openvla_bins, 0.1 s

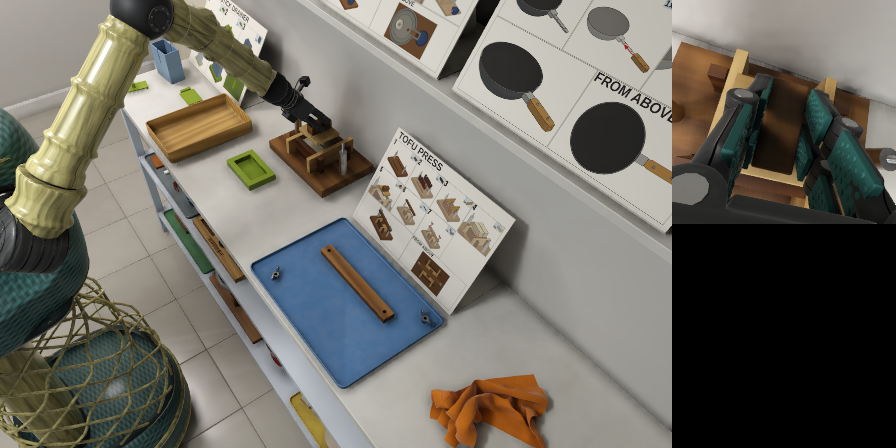R -53 -315 1695, 52 25 81, 60 57 -56, 29. Base. Camera 1187, -1 -68 -73

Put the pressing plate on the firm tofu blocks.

128 129 129 128 128 128 0 128 128 128
